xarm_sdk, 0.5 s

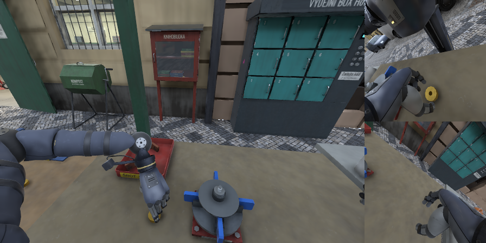R 450 -332 1011, 0 0 -100, 99 17 0, 52, tips 15 13 124, 24 80 126, 7 80 125, -10 40 66, -21 39 59. L 355 213 867, 0 0 -100, 64 77 0, 35, tips 15 -12 124, 15 -81 125, 6 -43 74, -10 -40 66, -22 -39 60. Base. Camera 136 31 1342, 82 30 -48, 34 -94 0
right.set_servo_cartesian([450.2, -331.6, 1010.7, -180.0, 0.1, 99.8])
right.set_gripper_position(458)
right.move_thumb(14.9, 13.2, 124.1)
right.move_index(23.8, 80.0, 125.5)
right.move_middle(6.5, 79.9, 125.4)
right.move_ring(-10.2, 40.1, 66.3)
right.move_little(-21.3, 39.1, 59.4)
left.set_servo_cartesian([354.6, 212.8, 866.8, 179.9, -0.2, 140.3])
left.set_gripper_position(308)
left.move_thumb(14.8, -12.2, 124.3)
left.move_index(15.2, -80.7, 125.3)
left.move_middle(6.2, -43.3, 74.4)
left.move_ring(-9.9, -40.1, 65.9)
left.move_little(-21.6, -38.9, 59.7)
base.move(0.0, 0.0, 0.0)

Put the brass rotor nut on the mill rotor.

right.set_servo_cartesian([450.4, -330.8, 1011.0, -180.0, 0.2, 99.8])
right.set_gripper_position(460)
right.move_thumb(14.9, 13.3, 124.1)
right.move_index(23.8, 79.9, 125.5)
right.move_middle(6.5, 80.6, 125.3)
right.move_ring(-10.3, 40.8, 66.0)
right.move_little(-21.7, 39.5, 59.3)
left.set_servo_cartesian([354.8, 209.6, 850.7, 179.9, -0.2, 140.3])
left.set_gripper_position(269)
left.move_thumb(14.8, -18.2, 124.3)
left.move_index(15.2, -76.7, 125.3)
left.move_middle(6.2, -43.3, 74.8)
left.move_ring(-9.8, -40.1, 66.6)
left.move_little(-21.5, -39.0, 59.7)
base.move(0.1, 0.0, 0.0)
